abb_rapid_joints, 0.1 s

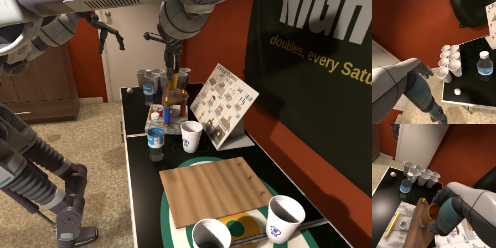R joints 125 19 -115 113 62 -36 48, 581 181 260, 0 2 -100, 46 89 1, 47, tips 21 25 153, 34 92 155, 9 93 155. L joints -15 31 62 143 48 -90 22, 314 581 284, 2 2 -100, -87 -50 -3, 119, tips 21 14 152, 30 -130 154, 6 -130 154. Torso joints 476. Base. Camera 333 -846 624, 26 81 -52, 96 -28 5
T_ROB_R: MoveAbsJ [124.5,19.5,-114.9,113.2,62.1,-35.8,48.0], vmax, fine, tool0;
T_ROB_R: g_MoveTo 46.9;
T_ROB_R: Set_thumb [20.6,25.1,153.0];
T_ROB_R: Set_index [33.8,91.9,154.9];
T_ROB_R: Set_middle [8.8,93.0,154.5];
T_ROB_L: MoveAbsJ [-14.8,31.1,61.7,143.0,47.6,-90.0,21.6], vmax, fine, tool0;
T_ROB_L: g_MoveTo 119.0;
T_ROB_L: Set_thumb [21.4,13.5,151.9];
T_ROB_L: Set_index [29.9,-129.6,153.6];
T_ROB_L: Set_middle [5.8,-130.1,154.5];
Set_torso [476.3];
Set_base [0.0,0.0,0.0];

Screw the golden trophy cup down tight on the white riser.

T_ROB_R: MoveAbsJ [119.2,20.1,-109.1,115.7,52.3,-49.4,63.4], vmax, fine, tool0;
T_ROB_R: g_MoveTo 32.4;
T_ROB_R: Set_thumb [22.2,41.7,150.0];
T_ROB_R: Set_index [32.7,82.6,153.6];
T_ROB_R: Set_middle [8.7,83.3,152.3];
T_ROB_L: MoveAbsJ [-14.9,31.1,61.7,142.9,47.5,-89.9,21.5], vmax, fine, tool0;
